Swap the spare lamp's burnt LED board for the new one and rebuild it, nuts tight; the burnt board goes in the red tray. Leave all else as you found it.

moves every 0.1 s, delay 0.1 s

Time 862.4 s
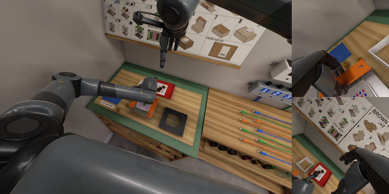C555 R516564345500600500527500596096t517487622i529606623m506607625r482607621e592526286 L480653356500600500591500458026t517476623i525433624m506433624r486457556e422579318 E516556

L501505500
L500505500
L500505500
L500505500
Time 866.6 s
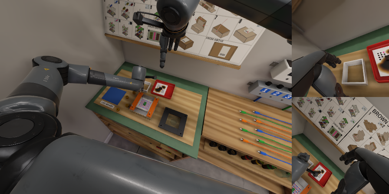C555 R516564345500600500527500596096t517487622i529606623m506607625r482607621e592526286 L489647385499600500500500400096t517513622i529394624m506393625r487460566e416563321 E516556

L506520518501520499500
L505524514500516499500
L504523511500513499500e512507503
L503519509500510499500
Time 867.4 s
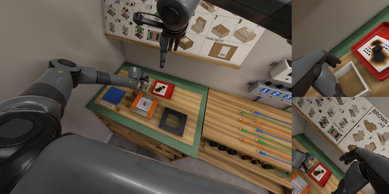C555 R516564345500600500527500596096t517487622i529606623m506607625r482607621e592526286 L493662396500600500461500408096t517513622i529394624m506393625r487460566e424568323 E516556

hold
hold
hold
L500501500500501500500
L500502501500502500500
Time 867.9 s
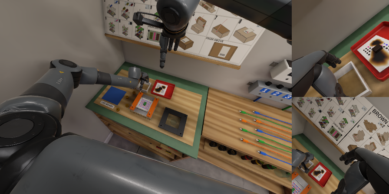C555 R516564345500600500527500596096t517487622i529606623m506607625r482607621e592526286 L493663396500600500460500408096t517513622i529394624m506393625r487460566e424569323 E516556

L500502501
L501503500
L501505499
L500505499
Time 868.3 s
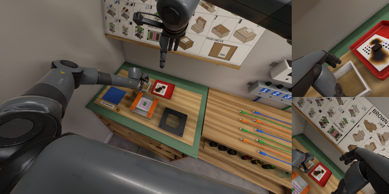C555 R516564345500600500527500596096t517487622i529606623m506607625r482607621e592526286 L493664396500600500459500409096t517513622i529394624m506393625r487460566e425570323 E516556

L500504500
L500504500
L500505500
L500505500
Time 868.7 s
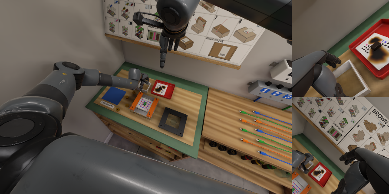C555 R516564345500600500527500596096t517487622i529606623m506607625r482607621e592526286 L493666396500600500459500409096t517513622i529394624m506393625r487460566e426571322 E516556

L500504500
L500504500
L500503500
hold
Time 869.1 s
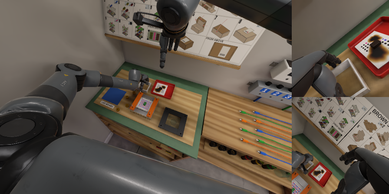C555 R516564345500600500527500596096t517487622i529606623m506607625r482607621e592526286 L493668396500600500459500409096t517513622i529394624m506393625r487460566e426573322 E516556

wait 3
Lt500488502i499509501m500505500
Li499515501m500511500
Li499513500m500511499
Lt500498501i500499501m500505500
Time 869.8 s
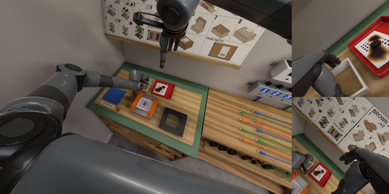C555 R516564345500600500527500596096t517487622i529606623m506607625r482607621e592526286 L493668396500600500459500409090t516508623i528402624m506401624r487460566e426573322 E516556

Lt501492501i500503501m500499500
Lt501486502i500506501m500500501r500500498
Lt501484502i499508501m500503500r500500497
Lm500505500
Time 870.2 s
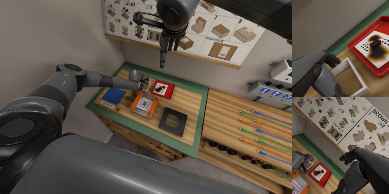C555 R516564345500600500527500596096t517487622i529606623m506607625r482607621e592526286 L493668396500600500459500409090t517506623i528400624m506399625r487460564e426573322 E516556

Li499509501r500500497
Lt500487502i499510502r500500497
hold
Lt501487502i499509502m500505501r500500497
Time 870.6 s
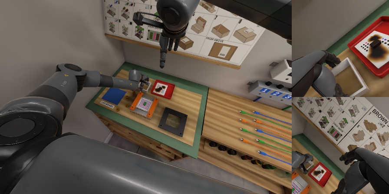C555 R516564345500600500527500596096t517487622i529606623m506607625r482607621e592526286 L493668396500600500459500409090t516506623i528400624m506399624r487460561e426573322 E516556

hold
L500499499
L500494499r500499498
L500486498501499500500
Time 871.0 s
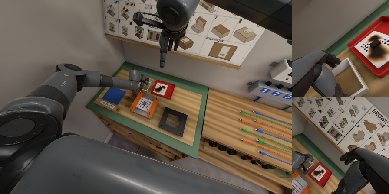C555 R516564345500600500527500596096t517487622i529606623m506607625r482607621e592526286 L493667396500600500459500409090t516506623i528400624m506400625r487459558e426572322 E516556

L500478494501495500500
L500472488500489500500r500499499
L501466483500484500500e485484499
L501461478500480500500e485481499
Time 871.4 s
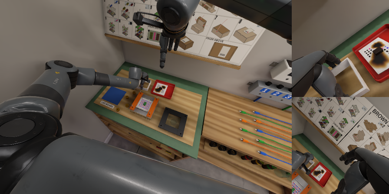C555 R516564345500600500527500596096t517487622i529606623m506607625r482607621e592526286 L493655391500600501474501403090t516506623i528400624m506400625r487458557e419567321 E516556

L501463472499475500500e491486500
L501472466499468500500e499495501
L502483461499463500500e507505502
L502493456499459501500e516515503
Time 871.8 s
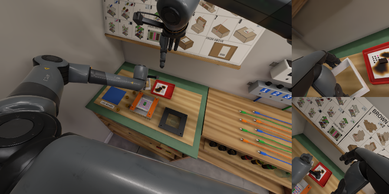C555 R516564345500600500527500596096t517487622i529606623m506607625r482607621e592526286 L493643377501600501520500402090t516506623i528400624m506400625r487458557e418564322 E516556

L503500454499457501500e524522503
L503504453499456501500e527526501
L502512456499459501500e526530497
L502525463499466501500e524532493
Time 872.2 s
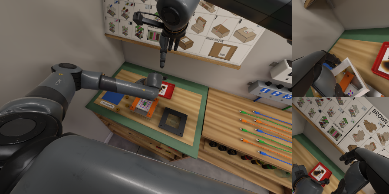C555 R516564345500600500527500596096t517487622i529606623m506607625r482607621e592526286 L494644358501600501575500434090t516506623i528400624m506400625r487458557e427575321 E516556

L502531472500474501500e520528492
L501527481500482501500e515522492
L500517489499490501500
hold
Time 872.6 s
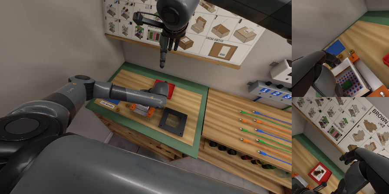C555 R516564345500600500527500596096t517487622i529606623m506607625r482607621e592526286 L495655349500600501591500459090t516506623i528400624m506400625r487458557e434584318 E516556

hold
hold
L500501499500500499500
L500501499499498499500
L500502499499498499500
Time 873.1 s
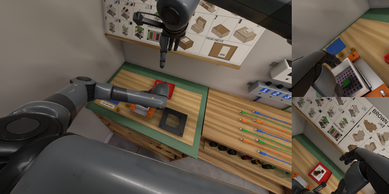C555 R516564345500600500527500596096t517487622i529606623m506607625r482607621e592526286 L495656348501600500591499459090t516506623i528400624m506400625r487458557e434585318 E516556

L500504500
L500505500t502486502r500499500
L500505499
L500505499
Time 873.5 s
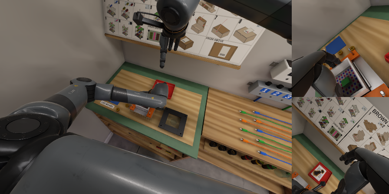C555 R516564345500600500527500596096t517487622i529606623m506607625r482607621e592526286 L495658348501600499592499461090t517506623i528400624m506400625r486457557e434586317 E516556

L500505500
L500505500
L500505499
L500500500
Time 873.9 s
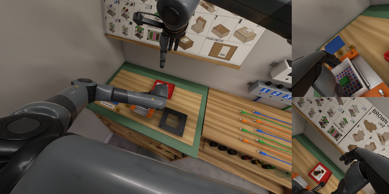C555 R516564345500600500527500596096t517487622i529606623m506607625r482607621e592526286 L495659348501600500592499461090t517506623i528400624m506400625r486457557e435586317 E516556

hold
L500500500
hold
hold
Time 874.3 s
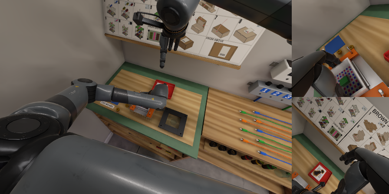C555 R516564345500600500527500596096t517487622i529606623m506607625r482607621e592526286 L495659348501600499592499460090t517506623i528400624m506400625r486457557e434586317 E516556

hold
Lt500493501i500505501m500503500
L499499500t500499500i500501500m500501500
Lt500501500i500499500m500499500
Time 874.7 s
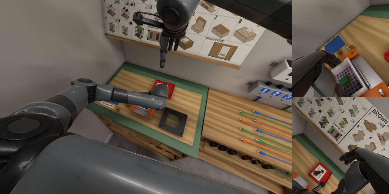C555 R516564345500600500527500596096t517487622i529606623m506607625r482607621e592526286 L495659348501600499592499460091t517507623i528400624m506400625r486457557e434586317 E516556

L500496500t500501500i500498500m500498500
L501487499t500501500i500498500m500497500
L500478499501503501500t500502500i500498500m500497500
L500478500501516501500t500505499i500495499m500496500r500501503
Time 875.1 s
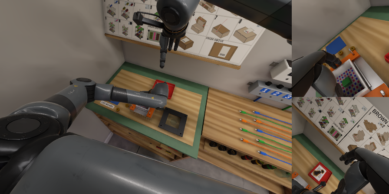C555 R516564345499600500527500596096t517487622i529606623m506607625r482607621e592526286 L495654348501600500591499459096t517509623i529397624m506396625r486457557e433585318 E516556

L500482501500529501500i500497499r500501505e482479507
L499486500500537500500t500502500i500499500r500501505e475472507
L499488500500541500500r500501505
L499491499500535500500r500501504
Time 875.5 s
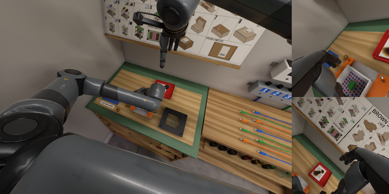C555 R516564345499600500527500596096t517487622i529606623m506607625r482607621e592526286 L495647348500600500558500418096t517513622i529394623m506394625r487458563e423574320 E516556

L499493499500525500500r500501504
L500496500500514500500
hold
hold
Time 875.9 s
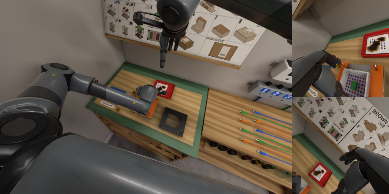C555 R516564345500600500527500596096t517487622i529606623m506607625r482607621e592526286 L495645348500600500536501407096t517513622i529394624m506394625r487459566e418570320 E516556

hold
L509502495t500494502i500502501m500502500
L519505488499500499500t500488502i499508501m500508500e517508504
L529507481t500486501i499511501m500511500e526513505
